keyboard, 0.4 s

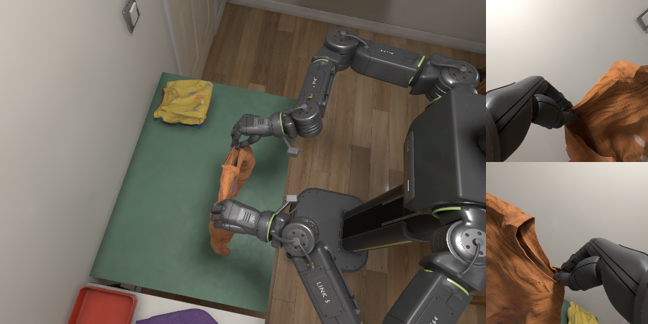R 30 732 333, -48 86 -15, -87 -46 18, 0, tips 20 33 105, 18 45 106, 4 35 103, -11 39 103, -23 40 92. L -9 689 142, -53 83 18, 79 56 -26, 0, tips 13 -33 105, 17 -43 106, 4 -40 105, -11 -38 102, -23 -40 92. Base. Camera 1155, 6 93 36, 100 -7 0

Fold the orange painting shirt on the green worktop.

R> a3 f37 s13 k13 l4 L> d1 r12 w4 k3 q1 j2
